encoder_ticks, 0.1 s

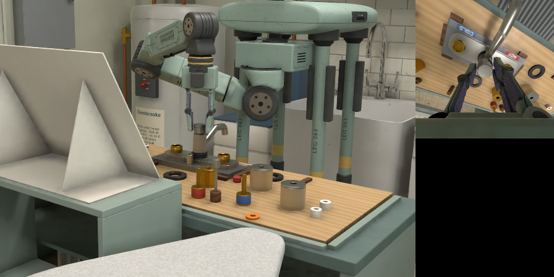R joints 60 107 -61 120 -60 105 -138, 576 29 125, 0 0 -100, -44 90 0, 35. Torso joints 572. Camera 1732 893 412, -79 -57 -22, -59 81 2
2730,3261,1356,3414,1366,3244,482,35,572

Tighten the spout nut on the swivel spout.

2730,3261,1356,3414,1366,3244,482,18,572
